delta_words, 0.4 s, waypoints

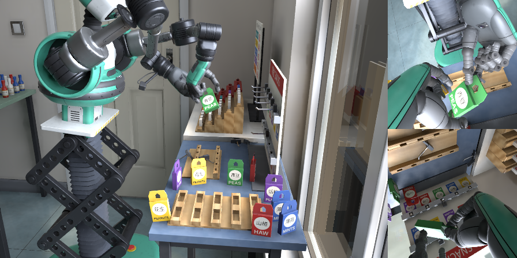R 23 308 1237, 76 18 -63, 36 68 63, 0, tips 15 41 125, 16 54 125, 6 45 64, -10 43 57, -22 41 52. L 45 296 1189, 47 84 26, 87 -50 5, 43, tips 15 -7 124, 15 -86 125, 6 -44 74, -10 -40 66, -22 -39 59. Base. Camera 583, 0 33 94, 100 0 0

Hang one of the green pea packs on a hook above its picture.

R right 0t501508497i501492497m500500500r500500500l501499500 L right 8 down 28 near 1 cw 3 tipleft 5 close 1t500499500i500500500m500500500r500500500l500500500 B500500500
